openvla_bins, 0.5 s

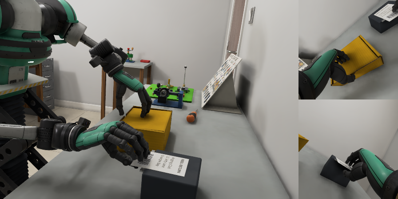R -24 129 549, 76 65 -8, 59 -73 -36, 23, tips 15 29 124, 21 67 125, 4 67 125, -13 66 122, -28 68 109. L -59 42 813, -3 97 24, -98 -7 17, 56, tips 16 -15 125, 21 -86 126, 4 -87 124, -13 -88 122, -27 -88 109. Base. Camera 344, 8 -96 -26

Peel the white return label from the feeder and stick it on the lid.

129 128 128 128 128 128 45 128 131 127 128 125 128 128 125 128 128 125 128 128 124 128 128 128 128 128 128 128 152 128 128 128 128 128 128 128 128 128 128 128 128 128 128 128 128 128 128
